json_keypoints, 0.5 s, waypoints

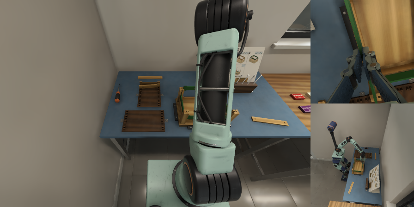R 541 -180 160, 0 0 -100, -100 -1 0, 5. Base. Head 0 53. Camera -6 135 688, 61 0 -79, 0 -100 0
{"arm": {"points": [541.0, -180.5, 279.7, 553.6, -180.3, 159.7, 528.8, -180.4, 159.7]}, "base": [0.0, 0.0, 0.000], "head": [0.001, 0.918]}

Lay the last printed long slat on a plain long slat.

{"arm": {"points": [541.9, -180.3, 246.8, 552.1, -180.1, 126.9, 532.1, -180.2, 126.8]}, "base": [-0.1, -0.2, 0.000]}
